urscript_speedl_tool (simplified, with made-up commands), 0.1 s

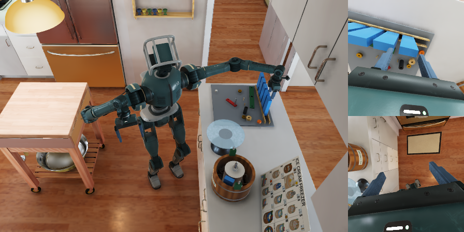R -233 1134 905, 21 91 -37, -97 15 -19, 110. L 694 1299 1429, 0 100 1, -3 1 -100, 64. Base. Camera 1507, 0 73 68, 100 0 0

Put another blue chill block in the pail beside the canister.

right: speedl(in_tool([0.000, 0.000, 0.000, 0.00, 0.00, 0.00]), a=5)
right: rq_move(0)
left: speedl(in_tool([0.000, 0.000, 0.000, 0.00, 0.00, 0.00]), a=5)
left: rq_move(108)
set_base([0.005, -0.003, -0.01])
